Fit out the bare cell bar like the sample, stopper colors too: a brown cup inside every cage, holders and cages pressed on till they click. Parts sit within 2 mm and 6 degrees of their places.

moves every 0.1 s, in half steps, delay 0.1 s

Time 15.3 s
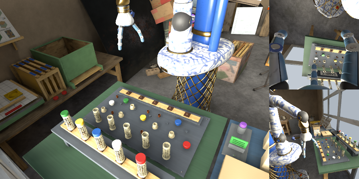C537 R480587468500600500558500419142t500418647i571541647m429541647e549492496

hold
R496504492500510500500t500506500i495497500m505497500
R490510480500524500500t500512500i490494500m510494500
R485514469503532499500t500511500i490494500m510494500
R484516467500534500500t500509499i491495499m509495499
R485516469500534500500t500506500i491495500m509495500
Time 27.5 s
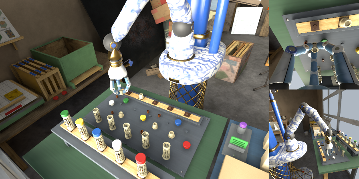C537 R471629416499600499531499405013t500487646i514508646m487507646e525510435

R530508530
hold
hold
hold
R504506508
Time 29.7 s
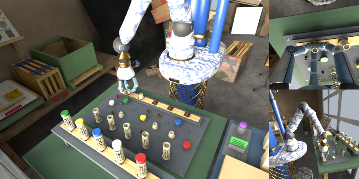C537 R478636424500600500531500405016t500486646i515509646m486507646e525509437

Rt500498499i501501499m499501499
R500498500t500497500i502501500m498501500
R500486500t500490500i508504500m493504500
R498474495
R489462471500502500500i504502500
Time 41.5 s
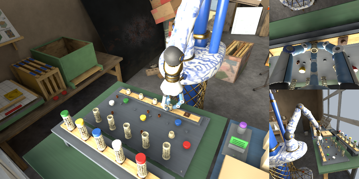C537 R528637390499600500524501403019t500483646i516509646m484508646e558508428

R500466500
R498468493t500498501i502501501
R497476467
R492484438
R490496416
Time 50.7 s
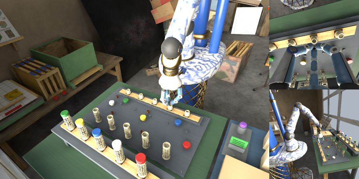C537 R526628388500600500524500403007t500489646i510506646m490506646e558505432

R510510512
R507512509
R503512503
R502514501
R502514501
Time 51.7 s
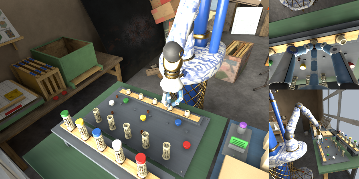C537 R528633390500600500524500403007t500489646i510506646m490506646e558506430

Rt500499500i501501500m499500500
Rt500498500i501501500m499501500
Rt500498500i502501499m498501499
R500498500t500497500i503501500m498502500
R500486500t500492500i507504500m493504500
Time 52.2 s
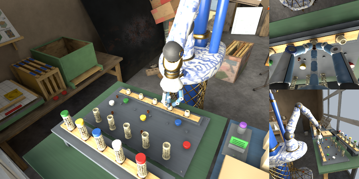C537 R528632390500600500524500403012t500486646i512507646m488507646e558506431

R494474500500502500500
R469470497500512500500
R441476494500520500500
R417498494500526500500
R407520492500528500500e466532454
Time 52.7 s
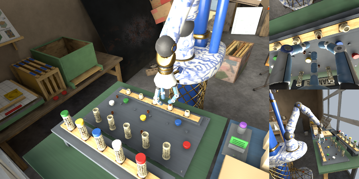C537 R519627389500600500514500401027t500479646i519511646m482511646e556505433

R415528493500526500500
R434524494500520500500
R463512497
R487504500499504502500
hold
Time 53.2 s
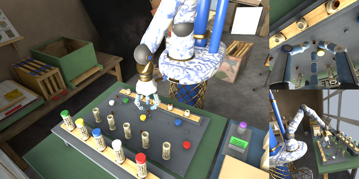C537 R502632387501600500497500400027t500478646i519511646m482511646e547512423

hold
R500520500t500502500i498499500m502499500
R502540501t500504500i496498500m504498500
R500538500
R500522500t500504500i496498500m504498500
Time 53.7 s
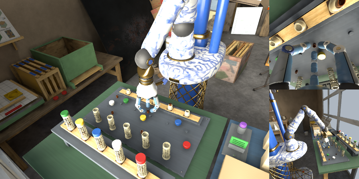C537 R502638388500600500496500400022t500481646i517510646m484509646e546514421

R499510502t500504500i496498500m504498500
Rt500504500i496498500m504498500
Rt500504500i496498500m504497500
Rt500504500i496497500m504497500
Rt500504500i496497500m504497500
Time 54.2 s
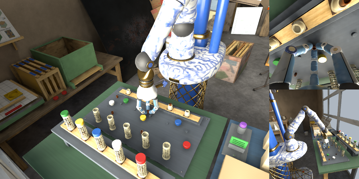C537 R502640388500600500496500400010t500487646i511507647m489506647e545516419

R500498500t500501500i498499499m502499499
R500486500t500503498i494497496m506497496
R503472503t500505497i493496495m507496495
R513458524
R524452545i494497497
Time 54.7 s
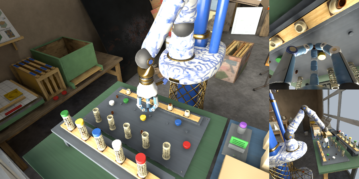C537 R503635388500600500496500400007t500488646i510506646m490505646e546514421

R531462556
R530478553
R518490534
hold
hold
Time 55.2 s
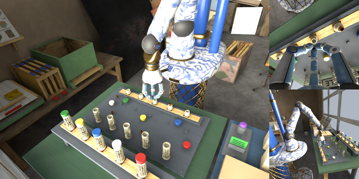C537 R509628400500600499496499400007t500488646i510506646m490505646e550504434

R500500500
R502500501
R507504505
R511510506
R509512505
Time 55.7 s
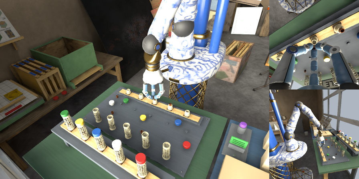C537 R510629401500600500496500400007t500488646i510506646m490505646e551504434

R506512502
R502512501
R500514500
hold
hold
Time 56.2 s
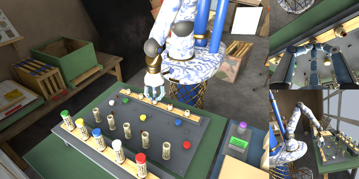C537 R511633401500600500496500400007t500488646i510506646m490505646e550505432

hold
Rt500502499i497498499m503498499
R500498500t500499500i500499500m500499500e507502498
Ri501500500m499500500
Rt500499500i501501500m499501500
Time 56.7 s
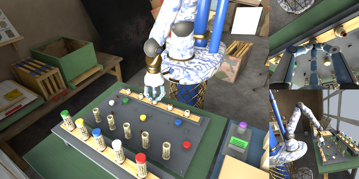C537 R511632401500600500496500400009t500487646i511506647m489505647e550506432

Rt500498500i502502500m498502500
R500498500t500497500i503502500m498502500
R500486500t500493500i507504500m493504500
R494476500500498500500
R465476492500490500500t500495500m495503500
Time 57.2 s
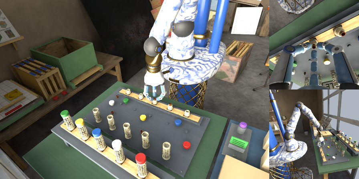C537 R511630401500600500496500400020t500481646i516509646m485509647e551505432

R432484482500480500500
R408494478500470500500
R397502478500468500500
R394508477500466500500
R394512475500466500500e436544466
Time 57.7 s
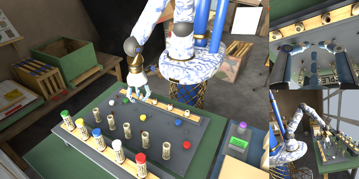C537 R490628396500600500519500402027t500478646i519511647m481511647e541509429

R394512475499466502500
R396512476497468501500
R409512480497472501500
R430512483497478501500
R462506488497488501500
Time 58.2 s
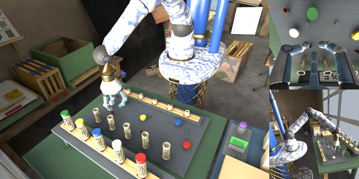C537 R463631390501600501546500411027t500478646i519511647m481511647e523522422

R486502497499496502500
hold
hold
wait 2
R501498498
hold
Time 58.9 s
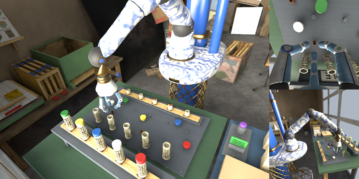C537 R460632389500600500550500413027t500478646i519511647m481511647e519524422

R501498498
hold
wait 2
R500522500t500505500i496497500m504497500
R500540500
R500538500t500505500i496498500m504497500
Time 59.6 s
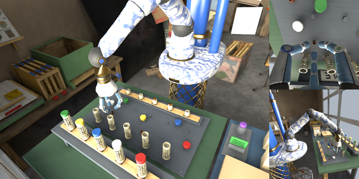C537 R460633389500600500550500413026t500479647i518510647m482510647e519525421

R499522502t500505500i495498500m505498500
R499510502t500505500i495498500m505498500
R500504500t500505500i495497500m505498500
Rt500505500i495497500m505497500
Rt500503500i497498500m503498500
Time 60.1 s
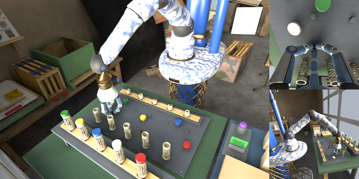C537 R460639389500600500550500413010t500487647i511507647m489507647e517528420

Rt500503498i495497497m505497497
R500498500t500505497i492495495m508495495
R500486500
R502474505t500505497i493496496m507496496
R518472528e520468516
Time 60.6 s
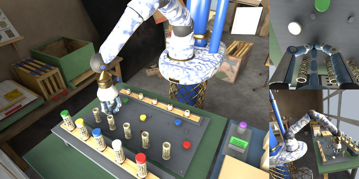C537 R460637389500600500550500413007t500488647i510506647m490505647e517527420

R532474554e529454527
R540472574e530444541
R544470584e529440549
R546474586e529444551
R543478588e526452552
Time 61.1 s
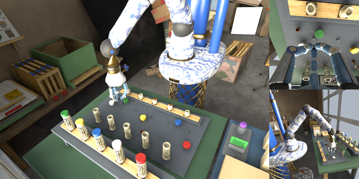C537 R469630406499600500549500413007t500488646i510505647m490505647e524515429

R536488577e521464543
R529498561e514476533
R517502536e507488517
Re502496505
hold
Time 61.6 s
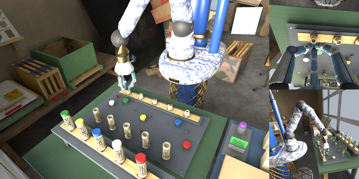C537 R477628421500600500549500413007t500488646i510505647m490505647e529506440

hold
hold
R504504508
R506510513
R505510510
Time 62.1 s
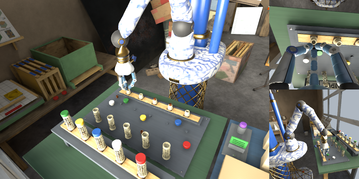C537 R477629422500600500550500413007t500488646i510505647m490505647e529506440

R502512505
R499514502
R500514500
hold
hold
